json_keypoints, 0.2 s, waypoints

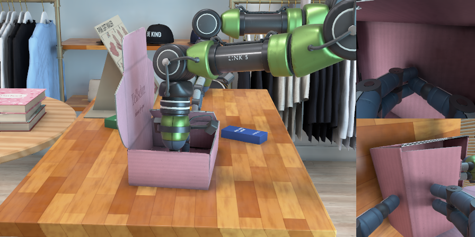R 396 -112 87, 17 72 -67, 7 67 74, 41, tips 0 -30 145, 12 27 146, -12 29 147. L 418 31 15, -4 -49 -87, 10 86 -50, 0, tips 0 -1 141, 12 -6 146, -12 -6 146. Base. Camera 370 1125 422, 4 -96 -27, -100 -5 0
{"right": {"points": [375.1, -198.7, 167.8, 393.9, -132.7, 64.8, 397.9, -91.8, 109.6], "thumb": [0.0, -29.9, 145.5], "index": [11.5, 27.1, 145.7], "middle": [-11.5, 28.9, 147.1]}, "left": {"points": [423.8, 89.8, 118.9, 419.4, 39.1, 9.8, 417.4, 21.9, 19.7], "thumb": [0.0, -0.7, 141.0], "index": [11.5, -5.8, 145.9], "middle": [-11.5, -6.0, 146.4]}, "base": [0.0, 0.0, 0.000]}

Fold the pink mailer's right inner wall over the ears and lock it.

{"right": {"points": [379.1, -160.9, 179.6, 395.0, -130.1, 60.5, 400.2, -76.0, 91.7], "thumb": [0.0, -29.6, 145.5], "index": [11.5, 30.7, 146.8], "middle": [-11.5, 28.7, 147.1]}, "left": {"points": [422.3, 90.5, 112.2, 417.1, 41.2, 2.5, 415.2, 23.8, 12.2], "thumb": [0.0, 4.6, 143.3], "index": [11.5, -5.5, 146.7], "middle": [-11.5, -2.7, 145.2]}, "base": [0.0, 0.1, 0.000]}
